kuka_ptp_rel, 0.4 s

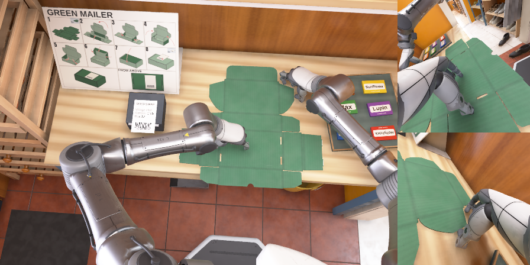R joints 41 29 -47 74 52 -43 -2, 741 -131 7, 6 9 -99, 75 65 11, 31, tips 14 17 122, 17 82 124, 7 47 80, -11 44 71. L joints 45 45 -71 110 71 -46 -19, 508 68 17, -5 -1 -100, -8 100 0, 58, tips 10 0 134, 15 -101 136, 7 -47 79, -11 -44 70. Torso joints 817. Base. Camera 128 144 1246, 33 3 -94, 7 -100 -1

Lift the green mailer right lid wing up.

R: PTP_REL {A1 0.08, A2 -0.42, A3 -0.08, A4 -0.07, A5 -0.55, A6 -0.07, A7 0.45}
R: GRIP(17.8)
R: SET_thumb({thumb_x 0.4, thumb_y 4.1, thumb_z -0.1})
L: PTP_REL {A1 -0.02, A2 0.04, A3 0.01, A4 0.05, A5 -0.02, A6 0.01, A7 0.00}
L: GRIP(60.7)
